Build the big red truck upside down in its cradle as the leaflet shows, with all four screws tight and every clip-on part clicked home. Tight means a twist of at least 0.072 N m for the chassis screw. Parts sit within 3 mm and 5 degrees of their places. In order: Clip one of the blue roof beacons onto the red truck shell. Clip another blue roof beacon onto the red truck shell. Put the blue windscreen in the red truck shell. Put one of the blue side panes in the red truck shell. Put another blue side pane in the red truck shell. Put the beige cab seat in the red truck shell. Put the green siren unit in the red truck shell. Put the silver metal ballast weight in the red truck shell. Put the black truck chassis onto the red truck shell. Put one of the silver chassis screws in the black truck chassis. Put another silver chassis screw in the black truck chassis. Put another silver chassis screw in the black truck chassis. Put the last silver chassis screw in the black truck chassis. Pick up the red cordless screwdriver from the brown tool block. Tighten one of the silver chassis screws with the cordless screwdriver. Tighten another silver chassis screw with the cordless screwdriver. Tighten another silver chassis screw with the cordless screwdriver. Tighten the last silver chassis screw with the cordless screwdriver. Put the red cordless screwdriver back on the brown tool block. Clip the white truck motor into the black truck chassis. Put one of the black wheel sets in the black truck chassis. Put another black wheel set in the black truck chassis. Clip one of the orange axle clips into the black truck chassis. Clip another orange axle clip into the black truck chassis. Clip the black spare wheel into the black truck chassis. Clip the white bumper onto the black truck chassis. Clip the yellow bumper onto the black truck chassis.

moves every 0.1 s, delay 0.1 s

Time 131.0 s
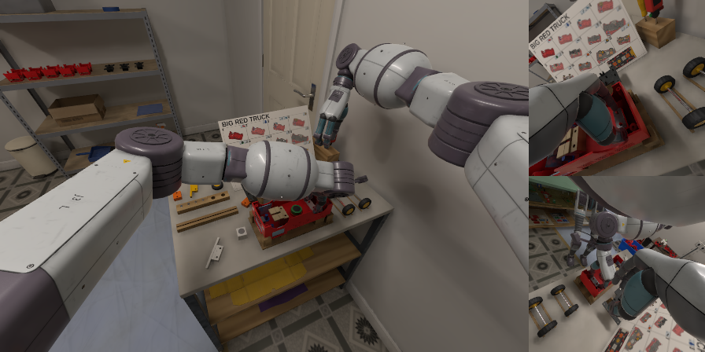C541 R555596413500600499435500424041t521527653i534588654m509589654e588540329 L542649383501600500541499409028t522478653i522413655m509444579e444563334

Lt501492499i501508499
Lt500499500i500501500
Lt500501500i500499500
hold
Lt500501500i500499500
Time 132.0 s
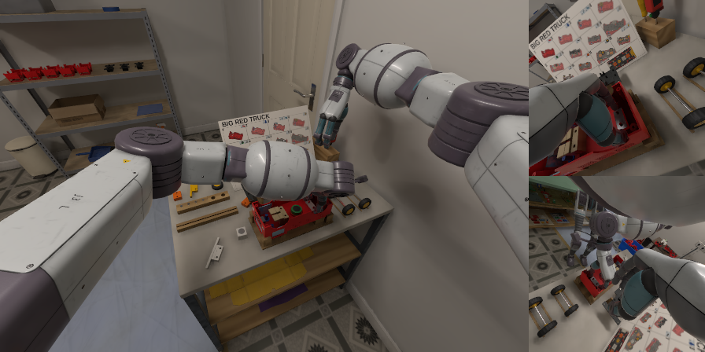C541 R555596413500600499435500424041t521527653i534588654m509589654e588540329 L542649383501600500541499409035t521482653i522409655m509444579e444562334

Li500496499
Lm500500502
Lt500501500
Li499496500
Li499495501
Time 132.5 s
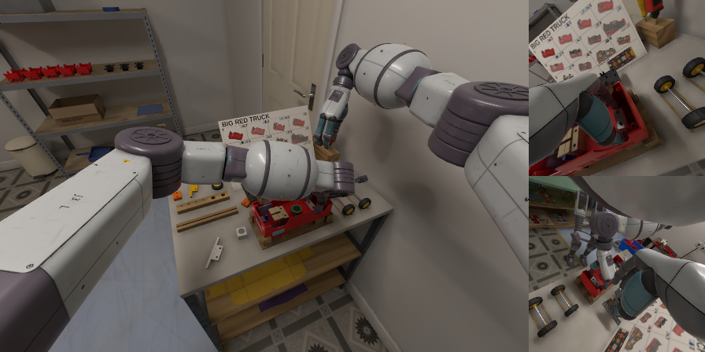C541 R555596413500600499435500424041t521527653i534588654m509589654e588540330 L542649383501600500541499409033t522480653i522407655m509445582e444562334

Lt500502500
hold
Rt500496500i500505500m500505500 L499496500t500503500i499496500e500494501
Rt500493500i500508500m500508500 L499487500e499489502
L500477501t500503500e497485502
L500470500t500499500i500499500m500500503e496483502
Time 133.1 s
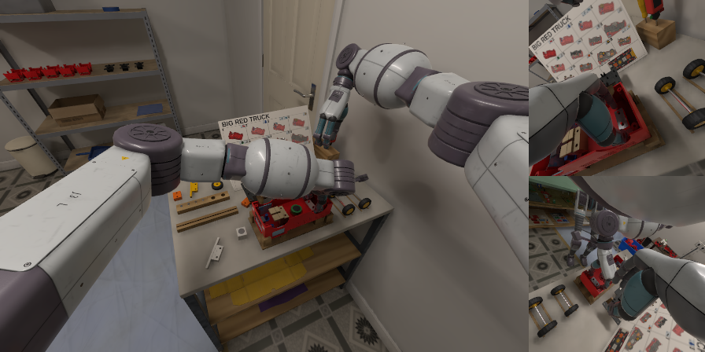C541 R555596413500600499435500424051t521523653i534594654m509594654e588540329 L542645383501600500541500409038t522483653i521404655m509445582e443559335

L497464499500502500500t500497500i500501500m500501506e491480502
L492464498499506501500t500496500i500502500m500500507e483478502
R497502500500504500500 L480469497499514500500m500500506e465477500
R491505500500512500500 L465474495500524500500m500500504e441476495
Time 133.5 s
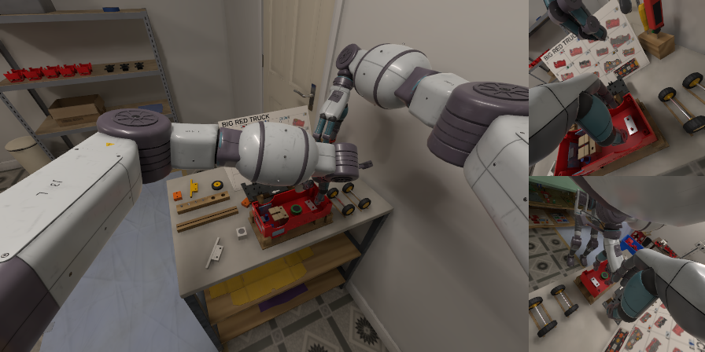C541 R555596413500600499434500425055t521520653i534596654m509596654e588540329 L540631383501600500535499406034t522480653i521404655m509446589e435550336

R485509500500521500500 L453478494500531500500m500500503e423477487
R480514499500528500500 L448483493500533500500e420481481
R478515499501532501500 L448487492499534500500e420484475
R478517499501533501500 L449491492499535500500e423487470
